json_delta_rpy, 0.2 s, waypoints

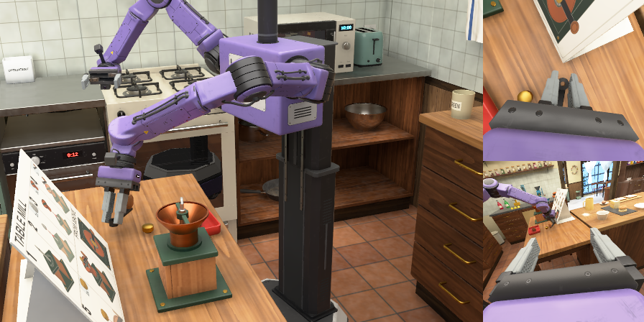R 467 -368 242, 48 88 -7, 88 -48 1, 94. L 663 215 50, 40 35 -85, 66 -75 0, 21. Base. Camera 1027 1376 650, -50 -79 -36, -84 54 -2

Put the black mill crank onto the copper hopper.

{"right": {"position": {"x": -0.1, "y": 0.2, "z": 0.1}}, "left": {"position": {"x": -1.7, "y": 9.5, "z": 37.3}, "rotation": {"roll": -0.4, "pitch": 0.4, "yaw": 2.1}, "grip": 0.00}}
